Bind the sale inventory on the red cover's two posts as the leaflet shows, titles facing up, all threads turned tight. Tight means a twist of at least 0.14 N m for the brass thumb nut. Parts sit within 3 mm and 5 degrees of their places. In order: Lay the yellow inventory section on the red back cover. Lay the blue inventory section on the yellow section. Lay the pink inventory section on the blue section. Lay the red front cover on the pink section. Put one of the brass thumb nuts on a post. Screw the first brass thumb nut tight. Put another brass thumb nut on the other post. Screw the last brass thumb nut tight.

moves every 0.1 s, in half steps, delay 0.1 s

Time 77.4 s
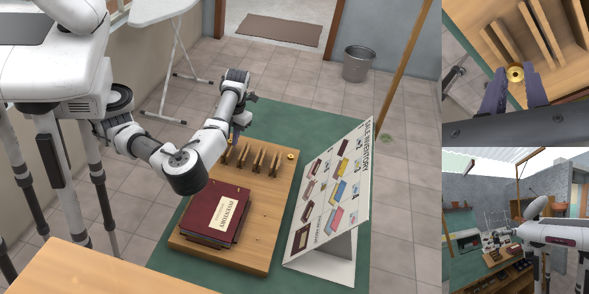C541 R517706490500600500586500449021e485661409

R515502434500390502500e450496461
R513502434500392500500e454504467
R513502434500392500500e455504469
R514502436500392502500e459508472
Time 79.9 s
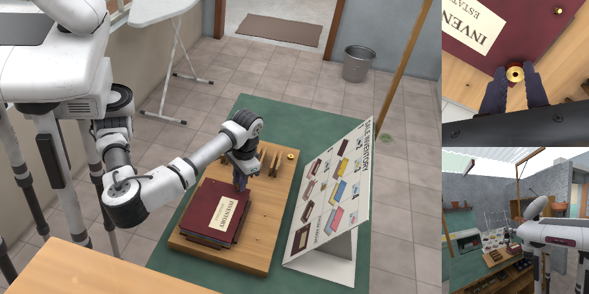C541 R523710445500600500451500587021e454668389

R500510500
R500508500
hold
hold
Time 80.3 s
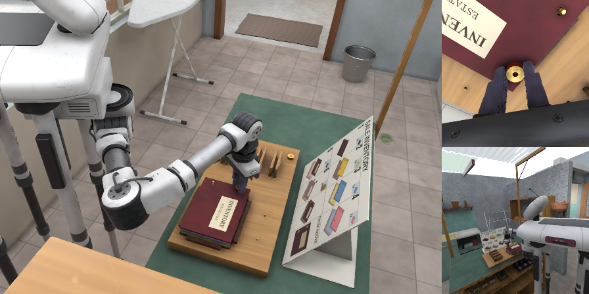C541 R523712445501600500451500587021e454669389

R500504500500548500500
R500504500500598500500
R500504500500622500500
R500504500500624500500
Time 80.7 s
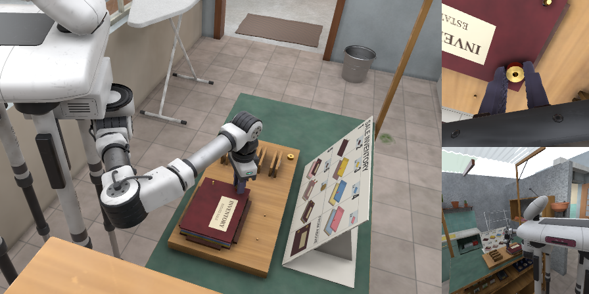C541 R523712445501600500481500598021e453667389

R500504500498626500500
R500504500498626500500
R500504500500624500500
R498504500500624500500
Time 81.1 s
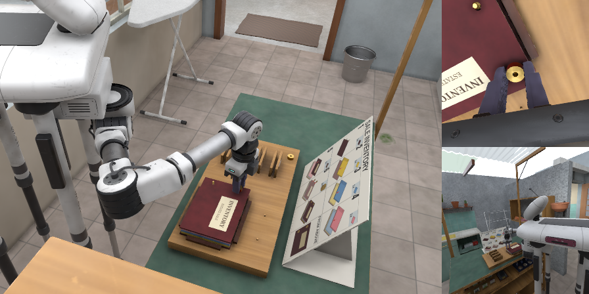C541 R523712446500600500564500577021e452660390

R498504500500626500500
R498504498498626500500
R498504498498624502500e497476506
R498504498500624502500e498490502
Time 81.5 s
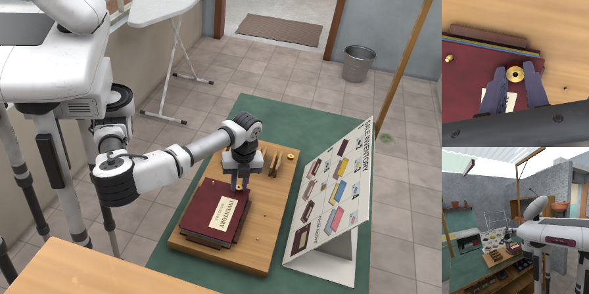C541 R523712446501600500600499499021e450653392

R498504500500624500500e500500500
R498504500498626500500e500502500
R498502500498626502500e500496502
R498502498500624502500e502504500
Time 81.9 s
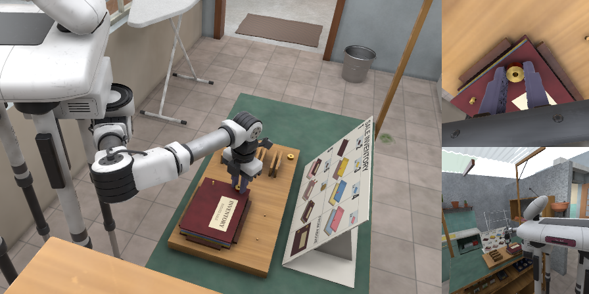C541 R523712446501600500563500422021e449652392

R498502498500624500500e498496500
R498502500498624500500e502506498
R498502500498624500500e500496502
R498502500498624502500e502502500
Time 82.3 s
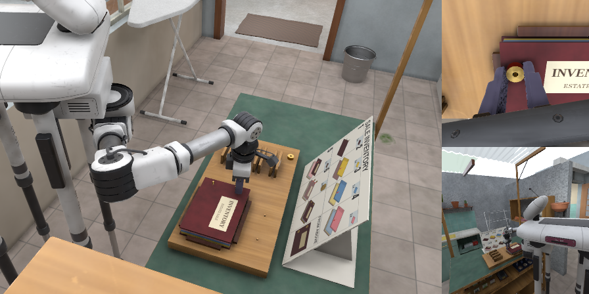C541 R523712446501600500480500402021e449651392

R498502500500624500500e500500500
R498502500500624500500e500498502
R498502500498624500500e502502500
R500502500498624502500
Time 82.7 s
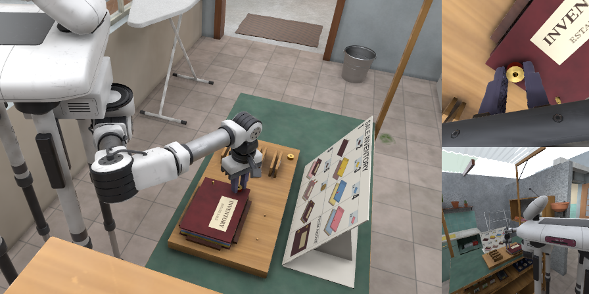C541 R523712445501600500411501454021e449651392

R500502500500622502500
R500502500500614500510e493464513
R500502500500574500500
R500502500500530500500
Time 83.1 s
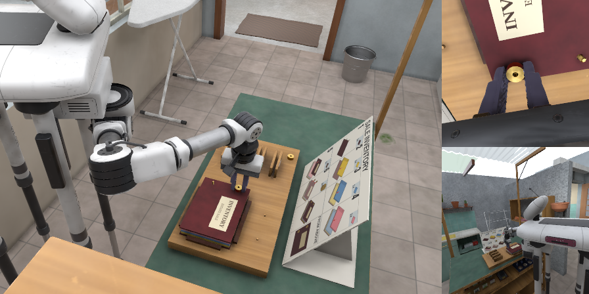C541 R523712446500600500407500537021e449646394

hold
hold
R500500500
hold
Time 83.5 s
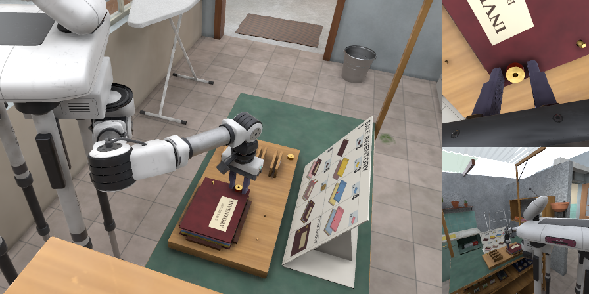C541 R523713446500600500413500550031e448645394

hold
R500500500500450500500
R500500500500400500500
R500500500500376500500
R500500500500376500500
